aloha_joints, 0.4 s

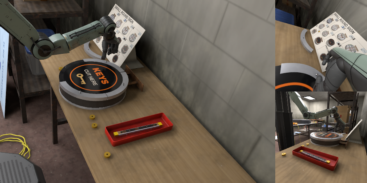R joints -6 31 76 18 -81 -37, 713 143 111, -7 -8 -99, 71 69 -10, 27, tips 22 24 129, 22 88 130, 8 52 89, -13 48 80. Torso joints 708. Base. Camera 76 -1087 908, 48 65 -59, 86 -49 16
[-0.107, 0.533, 1.326, 0.322, -1.419, -0.642, 0.23, 0.022, 0.024, 0.129, 0.022, 0.088, 0.130, 0.008, 0.052, 0.089, -0.013, 0.048, 0.080, 0.708, 0.000, 0.000, 0.000]

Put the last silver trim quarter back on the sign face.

[-0.263, 0.451, 1.418, 0.155, -1.232, -0.307, 0.23, 0.023, 0.024, 0.128, 0.022, 0.088, 0.130, 0.008, 0.052, 0.089, -0.014, 0.048, 0.079, 0.708, 0.000, 0.000, 0.000]
